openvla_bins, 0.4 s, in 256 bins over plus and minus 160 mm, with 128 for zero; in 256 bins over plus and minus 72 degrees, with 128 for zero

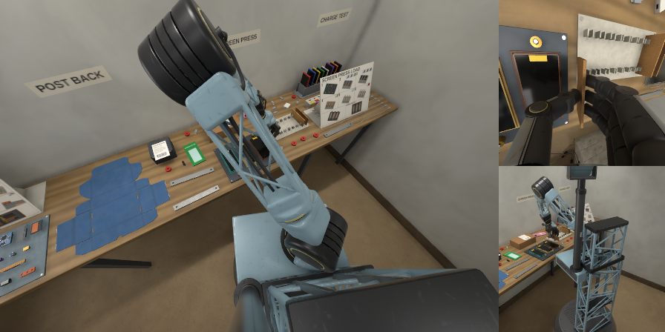R 116 -191 957, 37 30 88, 80 -59 -13, 0, tips 0 -13 176, 30 10 179, 0 10 178, -30 11 177. Base. Camera 805, 0 -53 -85

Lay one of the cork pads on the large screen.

101 156 120 129 128 128 0 128 128 128 128 128 128 128 128 128 128 128 128 128 128 128
